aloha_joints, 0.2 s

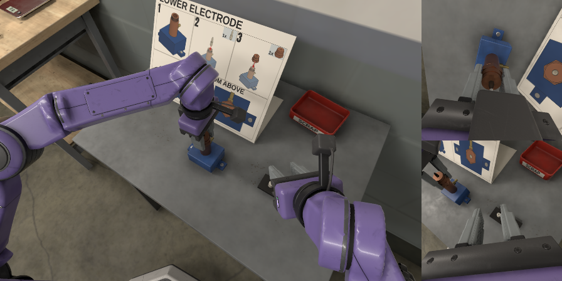R joints 131 68 80 115 84 78 -8, 516 -198 182, 56 41 -72, 59 -81 0, 32. L joints 130 2 56 60 105 107 -82, 556 10 105, 0 0 -100, 100 -4 0, 34. Torso joints 564. Base. Camera 293 -186 636, 43 29 -86, 46 -89 -7
[2.265, 0.034, 0.983, 1.046, 1.836, 1.866, -1.423, 0.37, 2.284, 1.188, 1.392, 2.001, 1.465, 1.356, -0.141, 0.34, 0.564, 0.000, 0.000, 0.000]

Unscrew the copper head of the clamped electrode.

[2.286, 0.015, 0.938, 1.042, 1.893, 1.847, -0.907, 0.00, 2.284, 1.188, 1.392, 2.000, 1.466, 1.357, -0.142, 0.34, 0.563, 0.000, 0.000, 0.000]
